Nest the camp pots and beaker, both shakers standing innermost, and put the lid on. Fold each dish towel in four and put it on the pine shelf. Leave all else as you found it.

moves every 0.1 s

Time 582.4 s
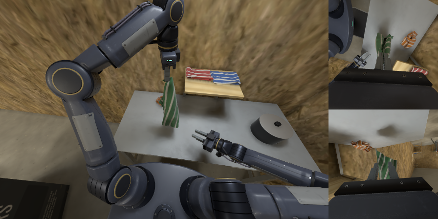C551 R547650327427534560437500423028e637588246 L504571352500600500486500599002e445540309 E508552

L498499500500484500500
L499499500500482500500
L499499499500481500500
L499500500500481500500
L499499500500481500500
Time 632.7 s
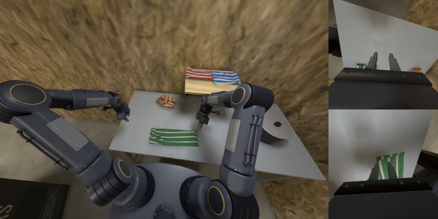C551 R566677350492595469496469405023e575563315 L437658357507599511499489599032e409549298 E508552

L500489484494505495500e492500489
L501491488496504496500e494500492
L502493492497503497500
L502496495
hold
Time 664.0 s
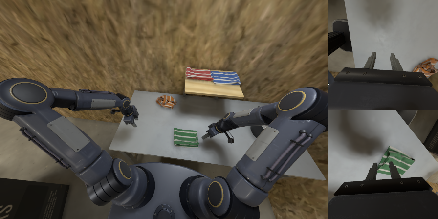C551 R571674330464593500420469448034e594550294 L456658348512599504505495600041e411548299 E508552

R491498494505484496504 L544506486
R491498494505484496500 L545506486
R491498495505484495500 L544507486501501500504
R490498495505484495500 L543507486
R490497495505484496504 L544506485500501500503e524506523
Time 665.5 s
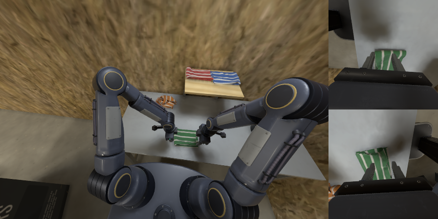C551 R557672324487599504486502401049e578542293 L515673329513599504507495600048e455556326 E508552

R494505497503491498500 L528512488
R497508497502495499500 L525511490
R498510499 L518508492
R499511499500499499500 L511505495
R499508499 L505501497
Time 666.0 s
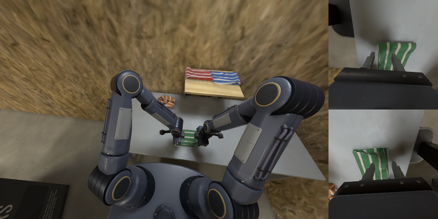C551 R556676323488599506493505400049e575544298 L525678325513599504507495600048e468559328 E508552

R499505499
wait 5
L499500500
hold
hold
hold
R500501499 L499501499
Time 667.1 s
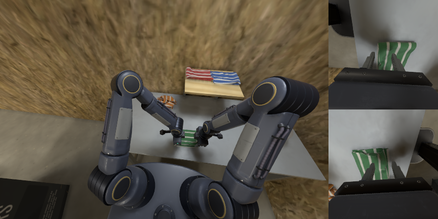C551 R556678323488599506493505400049e574545299 L525678325513599504507495600048e468559328 E508552

R499503499 L499503499
R499505500 L499504499
R499505500 L499505499
R499505499 L499505499
R499505499 L499506499
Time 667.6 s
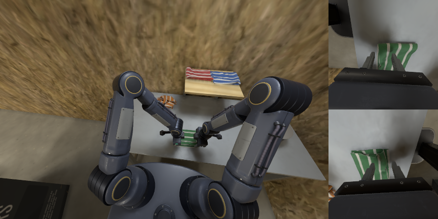C551 R555680323488599506493505400049e574547301 L525680325513599504507495600048e469561329 E508552

R499506499 L499505499
R499506499 L499505499
R499505499501500500500 L499505499
R499505499 L499506499500500501500e502507504
R499505499 L499505499
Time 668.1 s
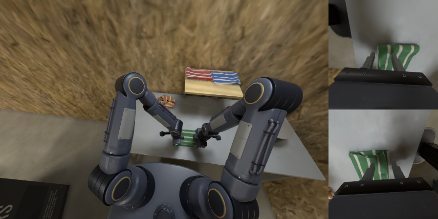C551 R555683323488599506493505400049e573549304 L525683325512599504507495600048e471562330 E508552

R499505500 L499505499
R499505500 L499505499
R499506499 L499506499
R499506499 L499505500
R499505499 L500505499
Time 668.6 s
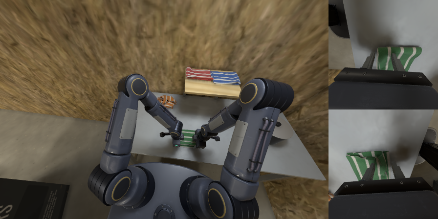C551 R555686323488599506493505400049e572551307 L524686325512599504507495600048e472564330 E508552

R499505499 L500505499
R499505499 L500506499
R499505500 L499505500
R499505500 L499505499
R499506499 L499505499
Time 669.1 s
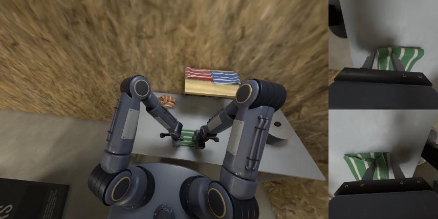C551 R555689323488599506493506400049e572554309 L524689325512599504507495600048e474566331 E508552

R500506499 L500506499
R500505499 L500506499
R499505499 L499506499
R499505499 L499504499
L499503499
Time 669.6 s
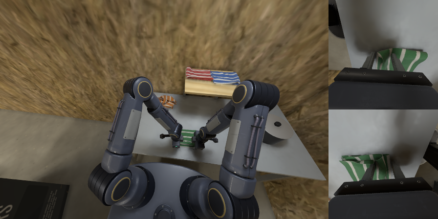C551 R555692323488599506493506400049e571556312 L525692325512599504507495600048e476568332 E508552

R499499499 L499499499
hold
hold
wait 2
R500500499
hold
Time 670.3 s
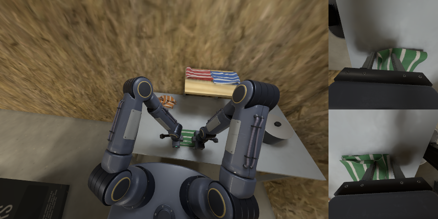C551 R555692323488599506493506400049e571556312 L524692325512599504507495600048e476568331 E508552

R500500499500501500500 L500501499
R499501499499501500493 L500501499500501499493
L500501499
hold
hold
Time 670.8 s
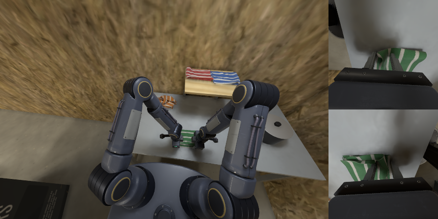C551 R555692324488599506493505400043e571556312 L525692326513599505508494600042e476568331 E508552

R500501500500500500490 L499501499500500500490
R500501501 L500501501500500500490
R500501503501500500490 L500502503500500500491
R500501505501500500490 L500502504501500500500
R500501505501500500493 L500502505501500500490
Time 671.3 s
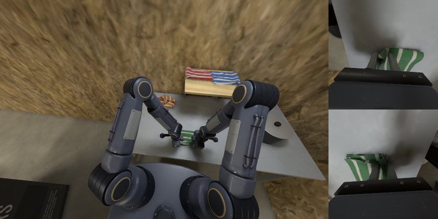C551 R555692325488599507493506400018e571556312 L525692327513599506508493599031e476568332 E508552

R500501505 L500501505
R500501505501500500492 L500502504500500500490
R500501505 L500502504501500500490
R500501505501500500494 L499502504501500500492
R500501505501500500494 L499502505501500500494
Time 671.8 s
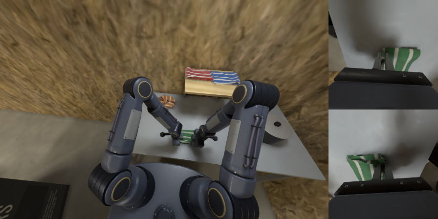C551 R555692328488599509493508401009e571557312 L525692330513599507508492599009e476568332 E508552

R500501505501500500495 L499502505501500500495
R501501504501500500495 L499502504501500500495
L499502502500500500500
R500501501
L498502500
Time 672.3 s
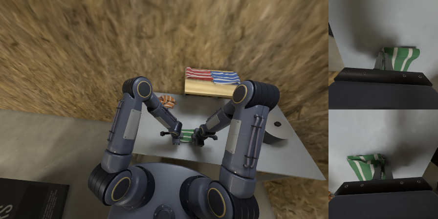C551 R555692329488599509493509401008e572557312 L525691331513599508508491599005e476568332 E508552

hold
hold
R500500500 L498501500
R500498501500501500500 L499499501
R500494502 L499495503500501500500
R501489503501502500500 L499491505501502500490
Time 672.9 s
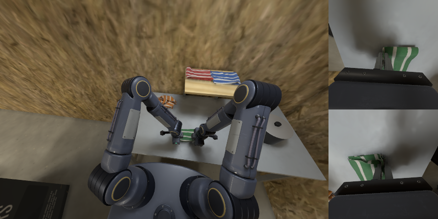C551 R555690330488599510492509401008e572556311 L525690332513599508508491599004e474567332 E508552

R501486503501503499500 L500487506501502500500
R501485503501503499500 L501486506501503500500
R501484505501502500500 L501484507
R501483506502502500500 L501483509502502500500
R502480508 L502479510503501500500
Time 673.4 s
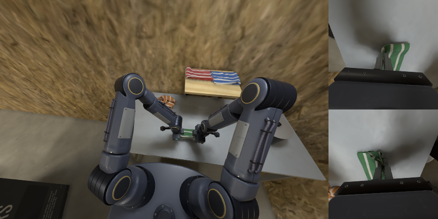C551 R556683332489599512488511401007e572550305 L526683335514599509512489599004e469564331 E508552

R502476509503501499500 L502476511503501500500
R503474511504500499500 L502475511503501500500
R503473512504500499500 L503473512504500500500
R504473513503500500500 L503473512504500500500
R504473512503500500500 L503473512503500499500
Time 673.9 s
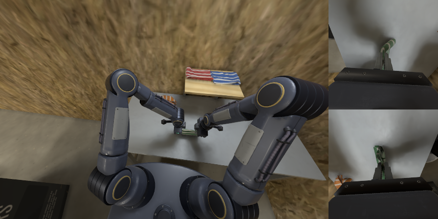C551 R557670338490598517488516402007e574542296 L527670342514598515512484598004e464557327 E508552

R504472512504500499500 L503472513504500499500
R503471512504500499500 L504471512504500500500
R505467512504500499500 L505467511504500500500
R506463511505500499500 L506464511504500500500
R506461510505500499500 L506462510505500499500e490489490
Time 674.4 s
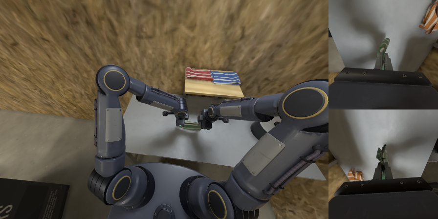C551 R560652345491596525488524404007e576535283 L530653349515597522512476596004e460551322 E508552

R507460510505500499500 L507460510505500499500
R507460511505500500500 L506460510505500499500
R507460510504500500500 L507459510505500500500
R507458510504501499500 L506458510505500500500
R505458509504500499500 L506457509504500500500
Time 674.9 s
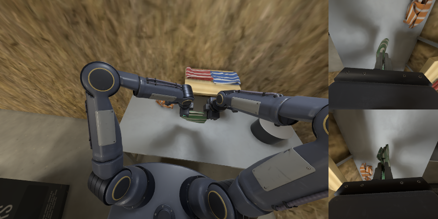C551 R563632350492594533488532406007e579531269 L534632354516594530512468594004e456545316 E508552

R505456509504500499500 L505456509504500499500
R505455509503500499500 L505455508503500499500
R505455509503500499500 L504456509503500500500
R504457509503500500500 L504457509504500500500
R504459509503500500500 L504459509
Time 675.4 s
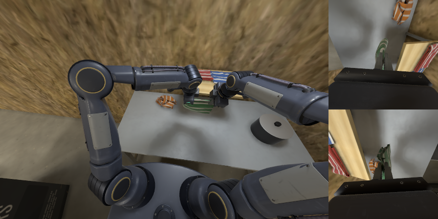C551 R566609356492592538488537408007e581529260 L536610359517592535512463592004e455541311 E508552

R503461508503500500500 L503460508503500500500
R503462509503500499500 L503462509503500500500e502499499
R503464509503500499500 L503464508503500500500
R503466509 L502466509503500499500
R502469507502500500500 L502469507
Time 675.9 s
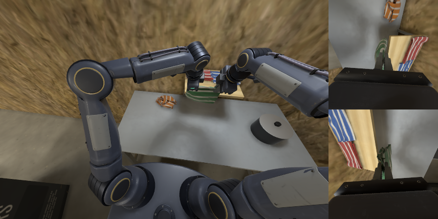C551 R568591360493591542489541409007e581529258 L538591364517591539511459591004e456540310 E508552

R501477505 L501477505502500500500
R501485502 L501485503
R500493501 L500493501
hold
hold
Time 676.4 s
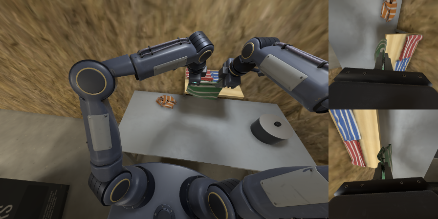C551 R568586362493590542488542410007e580529259 L539586365517590540512458590004e458540309 E508552

L499499499
hold
hold
R499499498
hold
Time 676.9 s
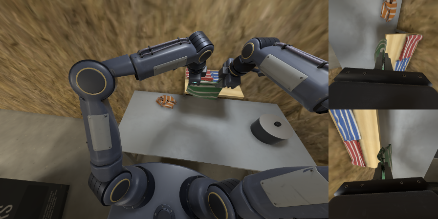C551 R568586362493590543488542410007e581529259 L539586365517590540512458590004e458540309 E508552

hold
hold
hold
hold
hold
hold
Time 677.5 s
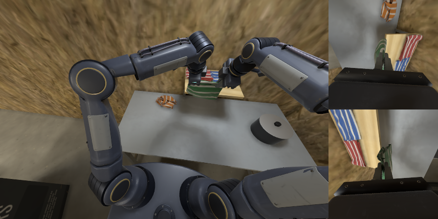C551 R568586362493590543488542410007e581529259 L539586365517590540512458590004e458540309 E508552

hold
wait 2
R499498501501501499500 L499498501501500500500
R500497505502501499500 L500497505502500500500
R500495511504500499500 L501494511504500499500
R502492516505500500500 L502492516505500499500
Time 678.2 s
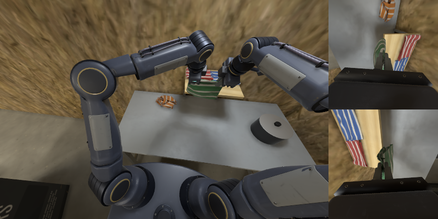C551 R569585364494589545488544411007e580529260 L539585368517589542511456589004e458540310 E508552

R502490520505500499500 L502490520505500499500
R502490522506500499500 L502489522506500499500
R502490523506500499500e494501514 L502489523506501499500
R503491524506500499500e493501515 L503491524506501499500
R503493528507500499500 L503494528507500499500
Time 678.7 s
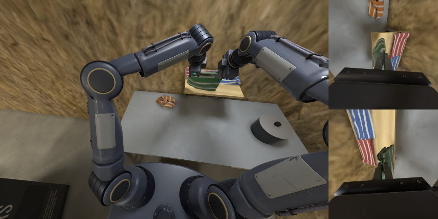C551 R570580376495585553489552416007e578530266 L541580379519585550511448585004e462542312 E508552

R504496530507500499500 L503496531507500499500
R504497533507500499500 L504497533507500499500
R504498534507500499500 L504498534507500499500
R504500533506500499500 L504499533507500499500
R504500531506500499500 L504500531506500499500
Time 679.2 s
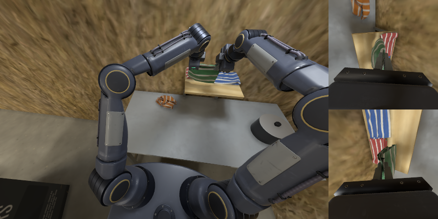C551 R572580393496578562490561422007e576533277 L543579396520578559511439578004e468547317 E508552

R503500526 L503500526504500499500
R503501522503501500500 L502501522503500499500
R502502518 L501502519
R501502516501500500500 L501503516
R501502514 L502502514
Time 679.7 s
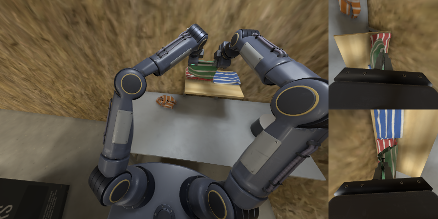C551 R574581404496576565490564424007e575537287 L544581408521576562510436576004e474554321 E508552

R501503513 L502502513
R500502509 L500501509
R500500505 L499501505
R500498502 L499499502
hold
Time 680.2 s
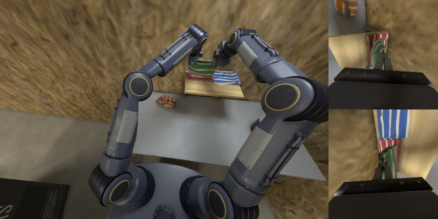C551 R574582409496576565490565424007e575540292 L545582413521576562510436576004e478557323 E508552

R499500499 L499499499
hold
hold
hold
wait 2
R499499498 L499500498
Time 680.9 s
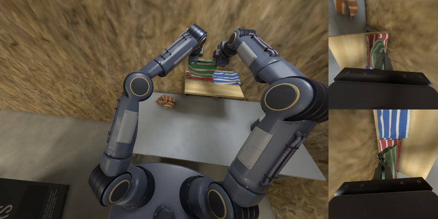C551 R574582409496576565490565424007e574540292 L545582413521576562510435576004e478558323 E508552

R499500497 L499501497
R499502496 L498502496
R499503495499500500500 L498503495499500500500
R498503494 L498504494
R498503494 L498504494
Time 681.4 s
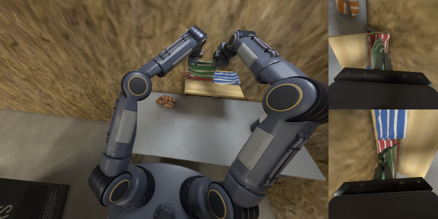C551 R574583408496576564490564424007e575539291 L545583411521576561510436576004e477557323 E508552

R498504494 L498504494500500501500
R499504495499500500500 L498503494
R499504495 L499503494499500500500e498503503
R498504495499500500500 L498504495e497502504
R498503494499500500500 L498504495499499500500
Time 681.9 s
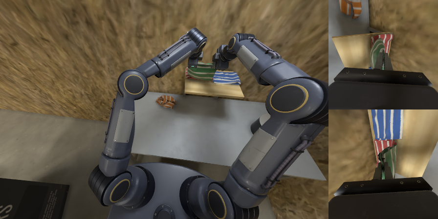C551 R574585406496577564490563423007e575539289 L545585409520577560510437577004e474556323 E508552

R498503494 L498503495
R499503494 L499503494
R499503495499500500500 L498504495499500500500
R498504495 L498504494
R498505495 L498504494
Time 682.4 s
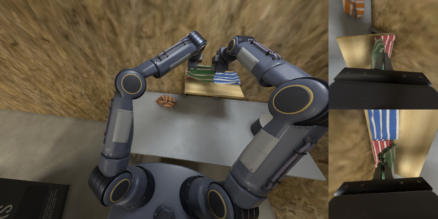C551 R574588403496578562490562422007e575538288 L544588407520578559510438578004e473555323 E508552

R499504495 L498503494
R499503494 L498504495
R499503495499500500500 L499504495499500500500
R498503495 L499504495
R498504495 L498504495
